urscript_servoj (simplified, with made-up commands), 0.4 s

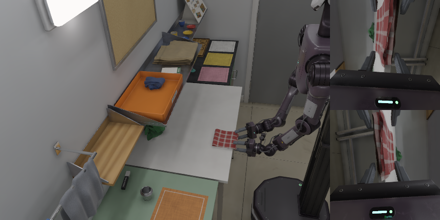R joints 0 5 -56 34 41 37 -48, 413 -56 5, 90 40 -18, 20 0 98, 46. L joints -3 -5 -40 32 41 40 -59, 412 52 4, 96 -18 -19, -20 0 -98, 46. Torso joints 944. Base. Camera 370 1442 1324, 27 -76 -59, -96 -27 -8
right: servoj([0.0067, 0.0819, -0.9786, 0.6020, 0.7102, 0.6540, -0.8401])
right: rq_move(148)
left: servoj([-0.0495, -0.0918, -0.7067, 0.5514, 0.7151, 0.6933, -1.0339])
left: rq_move(148)
set_torso([0.944])
set_base([0.000, 0.000, 0.0000])

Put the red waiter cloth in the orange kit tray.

right: servoj([0.0249, 0.0617, -0.9629, 0.5622, 0.7009, 0.6762, -0.8398])
right: rq_move(177)
left: servoj([-0.0258, -0.1098, -0.6834, 0.5086, 0.7076, 0.7242, -1.0375])
left: rq_move(177)
